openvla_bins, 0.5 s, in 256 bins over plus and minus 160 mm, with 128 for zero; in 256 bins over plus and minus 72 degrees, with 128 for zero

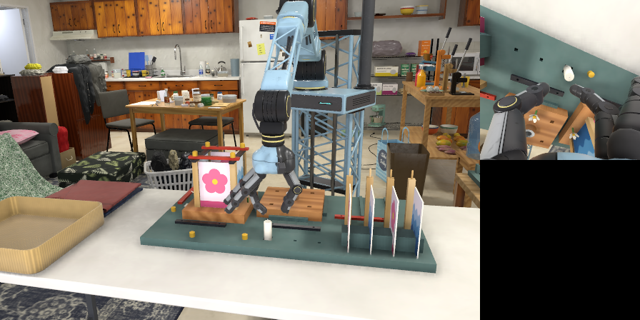R 93 127 1109, 3 96 28, -100 6 -7, 38, tips 0 -32 176, 30 125 157, 0 29 178, -30 125 157. Base. Camera 542, -3 -96 -27

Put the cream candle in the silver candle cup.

115 133 118 129 129 128 63 128 128 128 128 128 128 128 128 128 128 128 128 128 128 128
